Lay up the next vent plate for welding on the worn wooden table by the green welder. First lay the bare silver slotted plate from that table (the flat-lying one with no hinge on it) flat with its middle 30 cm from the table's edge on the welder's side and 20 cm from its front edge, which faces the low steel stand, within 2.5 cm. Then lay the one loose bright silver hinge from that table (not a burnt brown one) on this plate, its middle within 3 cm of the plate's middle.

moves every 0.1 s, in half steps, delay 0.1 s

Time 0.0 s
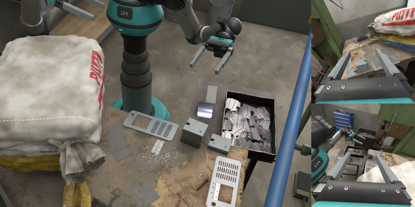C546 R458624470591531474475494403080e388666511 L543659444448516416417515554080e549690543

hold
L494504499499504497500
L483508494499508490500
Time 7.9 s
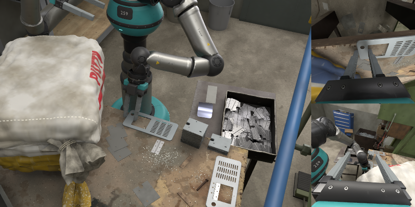C546 R458624470591531474475494403080e388666511 L482714438484591463592500461031e556675471

L499466497
L500474500
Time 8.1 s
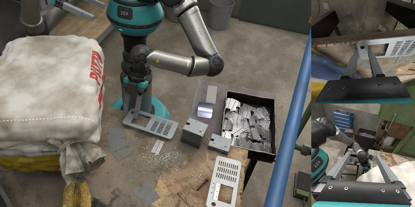C546 R458624470591531474475494403080e388666511 L482711438484591463592500461031e556674470

L499490502
hold
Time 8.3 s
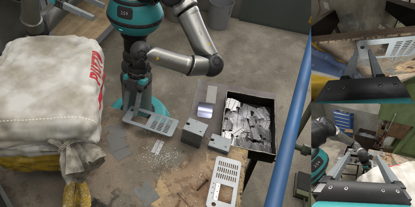C546 R458624470591531474475494403080e388666511 L482708438484591463592500461031e555673469

hold
L495498478
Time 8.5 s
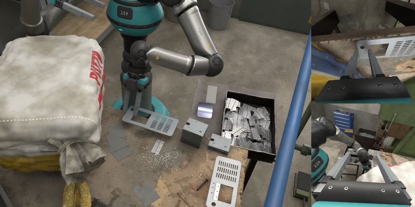C546 R458624470591531474475494403080e388666511 L482708438484591463592500461031e555673469

L488494455500504500500
L485492429500506500500
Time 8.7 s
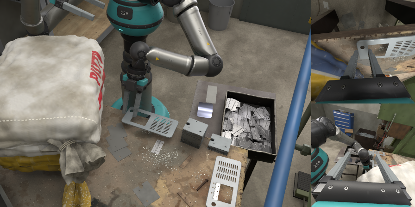C546 R458624471591531474475494403080e388666511 L481708435484591463592500461031e555673468

L487492414500506500500
L491494408500506500500
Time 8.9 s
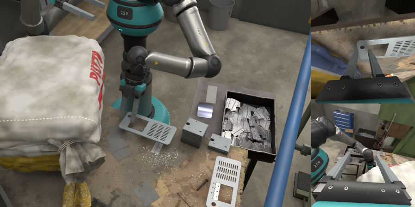C546 R458624470591531474475494403080e388666511 L479707427483592464591500459031e553672466

L497498406498506499500
L502504405498506499500
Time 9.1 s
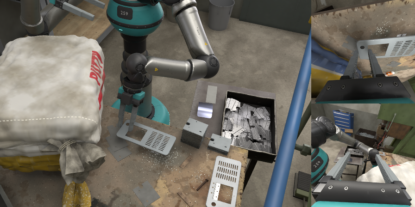C546 R458624470591531474475494403080e388666511 L479706416482592464590501457031e550670463

L506512410497506501500
L509520425497506501500
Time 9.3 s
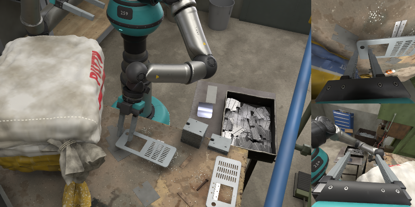C546 R458624470591531474475494403080e388666511 L479707406482592465589500455031e548669460

L511526444
L511528467
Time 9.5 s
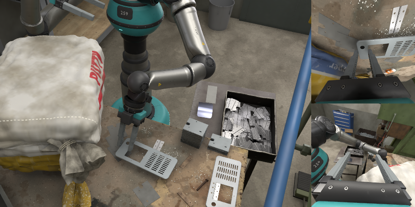C546 R458624470591531474475494403080e388666511 L480710399481592465588501453031e546668459

L508524484
L504516493
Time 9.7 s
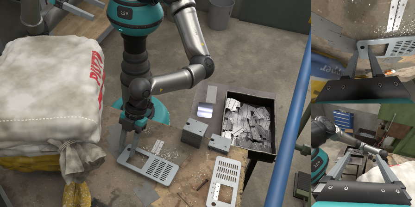C546 R458624470591531474475494403080e388666511 L481713396481592465588500453031e545668459

L501508498500500500511
hold
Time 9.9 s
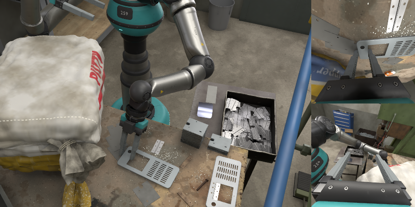C546 R458624470591531474475494403080e388666511 L482714395481591464588500453031e545668459

hold
L502502501
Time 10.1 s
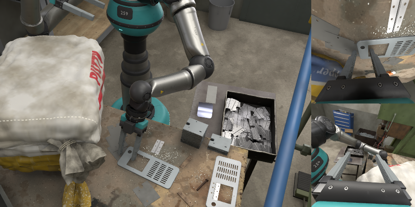C546 R458624470591531474475494403080e388666511 L482714395480591465588500453042e545669459

hold
hold
L503484502
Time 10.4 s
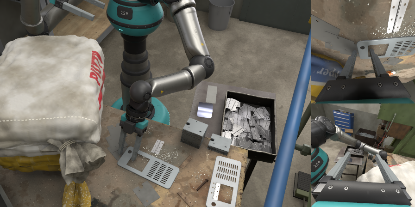C546 R458624470591531474475494403080e388666511 L482714395480591464588500453042e545669459

L513466506
L543460515503496499500
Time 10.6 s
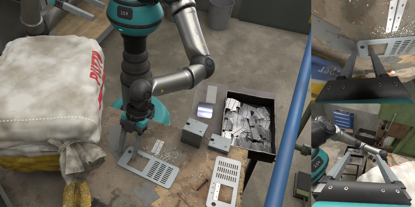C546 R458624470591531474475494403080e388666511 L482712396481591464588500453042e545668459

L574466529505492496500
L590488537507490497500
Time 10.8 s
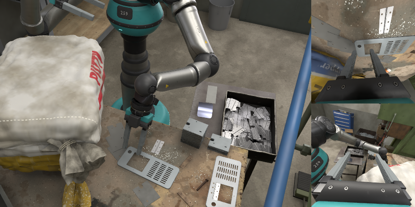C546 R458624470591531474475494403080e388666511 L488708398482592465589500455042e549666459

L590510537507490497500
L574524529507492497500
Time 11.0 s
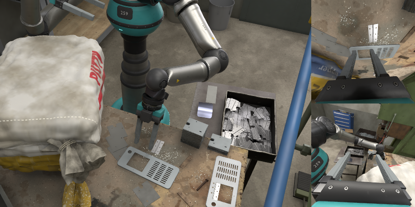C546 R458624470591531474475494403080e388666511 L498707402484593466591500458042e557664463

L551526520504494498500
L524516510503496499500
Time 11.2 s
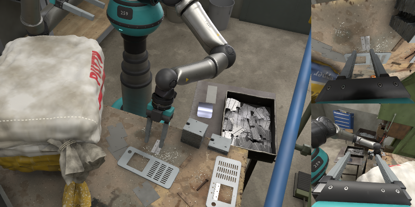C546 R458624470591531474475494403080e388666511 L505710405486594468592500460042e564663467

L508506503
L501500498
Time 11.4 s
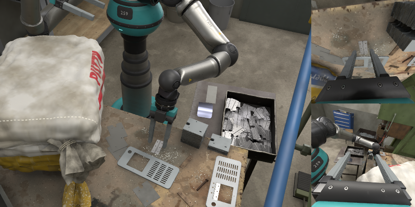C546 R458624470591531474475494403080e388666511 L507711406487594468592500462042e566662468

hold
L500500500
L500504500500498500500
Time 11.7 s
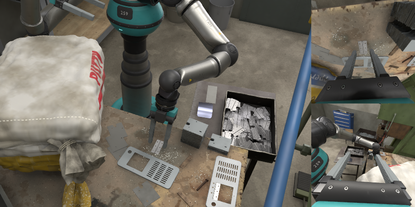C546 R458624470591531474475494403080e388666511 L507711406487594469592500462042e566662468

L501506498
L499508497
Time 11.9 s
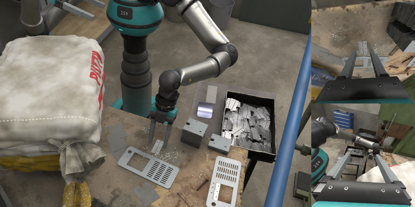C546 R458624470591531474475494403080e388666511 L507712406487594468593500462042e566662468

L498508499
L500510500500498500500
